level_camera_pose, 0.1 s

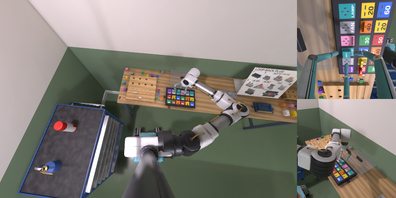R 298 1005 485, -13 99 3, -62 -6 -79, 54, tips 0 -39 202, 33 17 202, -22 12 200. Base. Camera 1080, 0 93 36, 100 1 0
R575751371487599503438494421054t500500500i500500500m500500500 B500500500

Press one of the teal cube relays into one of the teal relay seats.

R558748372491599510423499437047t500509498i493497498m498501500
